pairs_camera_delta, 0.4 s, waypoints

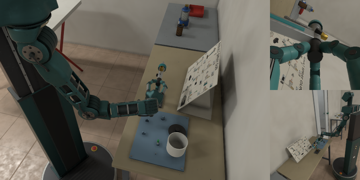R 123 -34 1127, 25 -68 69, 3 -71 -71, 20, tips 0 -18 152, 15 9 152, -16 9 152. Base. Camera 1735, 2 -71 -70

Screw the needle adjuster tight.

position x=+0 y=+1 z=+0 rotation rx=+13.3 ry=-35.3 rz=+35.4 grip=-15 thumb thumb_x=+0 thumb_y=+6 thumb_z=-2 index index_x=-9 index_y=-5 index_z=-5 middle middle_x=+10 middle_y=-6 middle_z=-5 | base forward=+0 left=+0 turn_left=+0.0
